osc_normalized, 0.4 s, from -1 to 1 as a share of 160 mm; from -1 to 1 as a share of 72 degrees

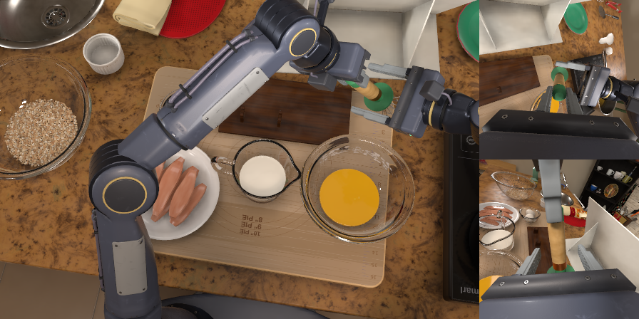R 557 -154 1133, 40 80 -45, 90 -24 36, 74. L 540 -117 1194, 18 -55 -81, -31 -82 49, 26. Base. Camera 119 3 1914, 33 7 -94, 14 -99 -2

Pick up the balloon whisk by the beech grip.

[-0.009, 0.027, 0.042, -0.006, -0.001, 0.002, 0.39, 0.000, 0.000, 0.000, 0.000, 0.000, 0.000, 1.00, 0.000, 0.000, 0.000]
